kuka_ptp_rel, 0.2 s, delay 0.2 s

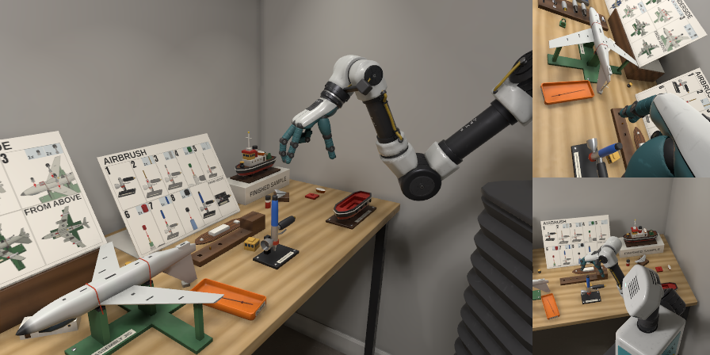R joints 34 17 120 26 -114 3, 491 -269 301, 0 0 -100, 98 20 0, 96, tips 15 -13 123, 23 104 125, 7 106 125, -10 40 66, -22 39 60. Torso joints 399. Base. Camera 641 625 538, -5 -95 -31, -100 5 0

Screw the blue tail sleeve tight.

END
